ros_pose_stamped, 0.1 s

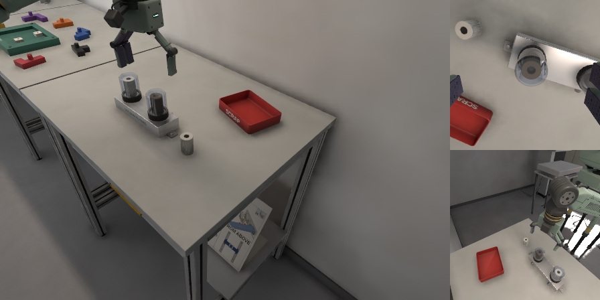R 669 308 1029, 2 -6 -100, -60 79 -7, 120. Base. Camera 534 -311 1326, 37 65 -66, 89 -46 5
pose: {position: {x: 0.6693, y: 0.3080, z: 1.0288}, orientation: {x: -0.318, y: 0.947, z: -0.034, w: 0.001}}
gripper: {position: 0.1199}
base: {forward: 0.0000, left: 0.0000, turn_left: 0.000}

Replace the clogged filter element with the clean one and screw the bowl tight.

pose: {position: {x: 0.6728, y: 0.3312, z: 1.0294}, orientation: {x: -0.253, y: 0.967, z: -0.006, w: 0.002}}
gripper: {position: 0.1200}
base: {forward: -0.0001, left: -0.0002, turn_left: 0.000}
